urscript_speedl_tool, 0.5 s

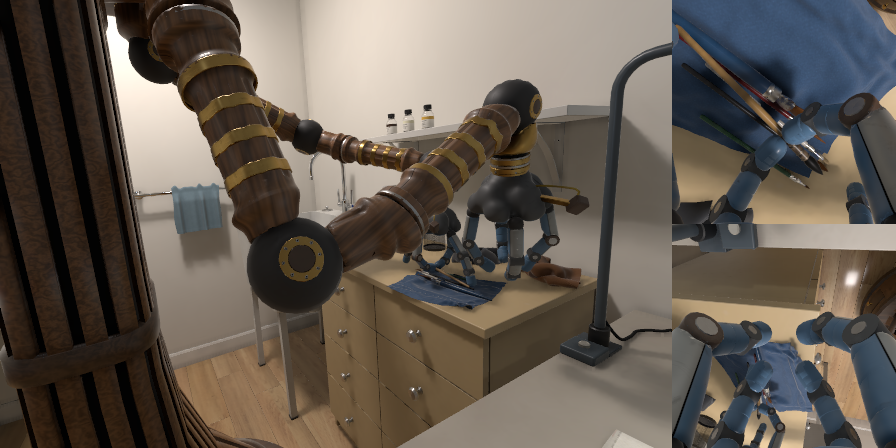R 309 210 614, 11 97 23, -96 5 28, 40, tips 0 -30 179, 30 0 179, 0 30 178, -30 0 179. L 253 312 897, 0 100 1, -88 0 -48, 2, tips 0 11 162, 121 0 174, 0 -11 161, -122 0 175. Base. Camera 494, -1 18 98, 100 7 0

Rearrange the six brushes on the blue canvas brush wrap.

speedl(in_tool([0.000, 0.000, 0.000, 0.00, 0.00, 0.00]), a=5) # right
rq_move(203) # right
set_thumb([0.000, 0.000, 0.000]) # right
set_index([0.000, 0.000, 0.000]) # right
set_middle([0.000, 0.000, 0.000]) # right
set_ring([0.000, 0.000, 0.000]) # right
speedl(in_tool([0.003, 0.000, 0.015, 0.00, 0.01, 0.00]), a=5) # left
rq_move(255) # left
set_thumb([0.000, 0.000, 0.000]) # left
set_index([0.000, 0.000, 0.000]) # left
set_middle([0.000, 0.000, 0.000]) # left
set_ring([0.000, 0.000, 0.000]) # left
set_base([0.000, 0.000, 0.000])
